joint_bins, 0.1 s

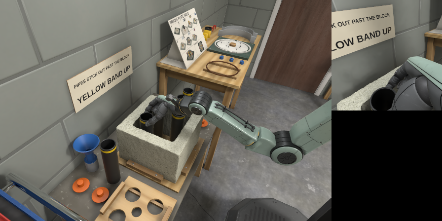R joints -11 18 98 -19 -65 78, 765 95 222, 54 41 -73, 61 -79 0, 33, tips 21 21 149, 20 92 150, 8 54 76, -13 52 67. Torso joints 557. Base. Camera 416 674 800, 33 -71 -62, -89 -46 6

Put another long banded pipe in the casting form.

128 128 127 128 129 128 40 128 128 128 128 128 128 128 128 128 128 128 128 128 128 128 128
